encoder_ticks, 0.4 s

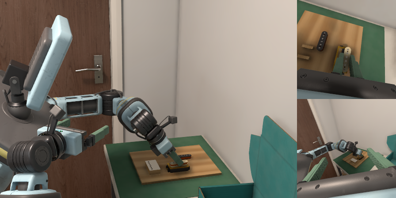R joints 87 42 1 140 -83 68 14, 386 -140 1132, 38 92 -7, 93 -38 3, 110. L joints 121 37 -81 104 -130 90 82, 645 197 853, 60 16 -78, 30 -95 3, 17. Torso joints 266. Camera 599 -1050 1552, -5 94 -35, 100 6 1
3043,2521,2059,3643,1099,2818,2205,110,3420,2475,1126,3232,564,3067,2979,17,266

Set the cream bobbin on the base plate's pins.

3044,2521,2058,3642,1099,2818,2205,110,3415,2475,1123,3233,558,3063,2982,32,266
